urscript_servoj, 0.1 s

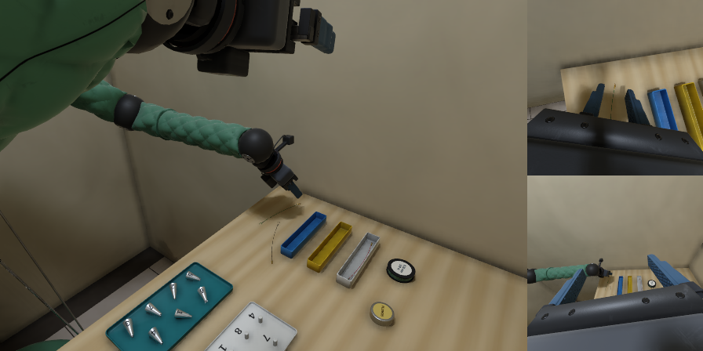R joints 13 73 0 125 -83 38 -15, 700 -386 519, 69 66 -28, 70 -71 3, 110. L joints 49 16 -65 83 17 -79 68, 911 -19 59, 58 10 -81, 18 -98 0, 38. Torso joints 806. Camera 565 -740 566, 29 82 -50, 94 -33 0
servoj([0.2327, 1.2804, 0.0016, 2.1737, -1.4464, 0.6547, -0.2681]) # right
rq_move(0) # right
servoj([0.8581, 0.2851, -1.1334, 1.4436, 0.2942, -1.3848, 1.1892]) # left
rq_move(168) # left
set_torso([0.806])

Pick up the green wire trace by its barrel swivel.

servoj([0.8546, 0.2647, -1.1339, 1.3767, 0.2854, -1.3346, 1.1776]) # left
rq_move(206) # left
